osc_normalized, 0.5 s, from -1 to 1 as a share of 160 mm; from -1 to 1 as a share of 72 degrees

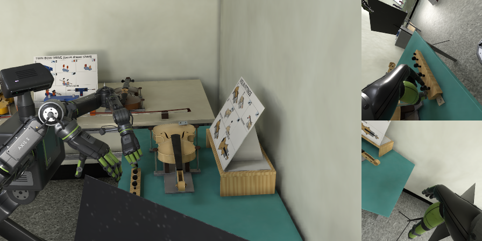R 409 -432 329, 0 0 -100, 100 0 0, 96, tips 15 -12 123, 21 106 124, 4 106 125, -13 107 122, -28 104 102. L 402 132 55, 34 4 -94, -14 99 -1, 6, tips 15 -32 125, 15 -62 126, 6 -44 75, -10 -40 66, -21 -39 60. Base. Camera 738 -1493 931, -8 92 -38, 100 7 -2

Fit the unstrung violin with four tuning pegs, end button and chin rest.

[0.000, 0.000, 0.000, 0.000, 0.000, 0.000, -1.00, 0.000, 0.000, 0.000, 0.000, 0.000, 0.000, 0.000, 0.000, 0.000, 0.000, 0.000, 0.000, 0.000, 0.000, 0.000, 0.000, 0.000, 0.000, 0.000, 0.000, 0.000, 1.00, 0.004, -0.034, -0.007, 0.009, 0.038, -0.001, 0.000, 0.000, 0.000, 0.000, 0.000, 0.000, 0.000, 0.000, 0.000, 0.000, 0.000, 0.000]
